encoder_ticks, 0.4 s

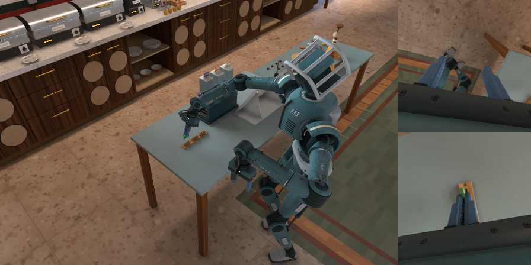R joints 76 37 -94 56 99 -51 152, 646 -263 100, 32 28 -91, 67 -74 1, 3. L joints 106 70 -92 110 100 -101 86, 403 336 320, -1 0 -100, 71 -71 -1, 67. Torso joints 440. Base. Camera 591 1180 1362, -1 -75 -66, -100 4 -2
2916,2468,981,2685,3172,1468,3780,3,3258,2846,1000,3299,3190,900,3024,67,440,0,0,2048

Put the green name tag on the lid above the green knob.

2941,2477,963,2700,3185,1460,3787,0,3259,2846,1000,3299,3190,900,3024,67,440,0,0,2048
